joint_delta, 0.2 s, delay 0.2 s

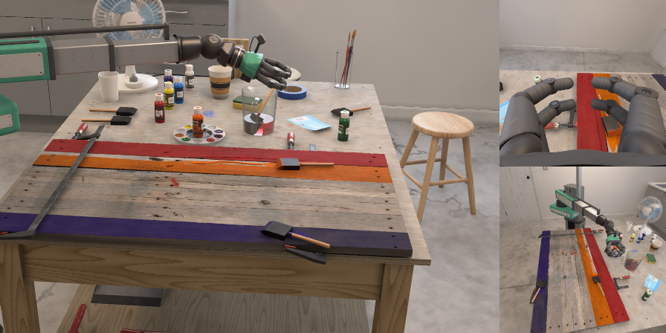R joints -68 139 162 -50 -34 140, 510 879 252, 70 62 -35, 68 -73 8, 23, tips 18 -19 131, 18 19 130, -18 20 131, -18 -19 131. Torso joints 789. Camera 1855 -496 874, -67 61 -42, 67 75 3

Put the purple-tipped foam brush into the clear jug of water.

R551505505550421448501t500500500i500500500m500500500r500500500
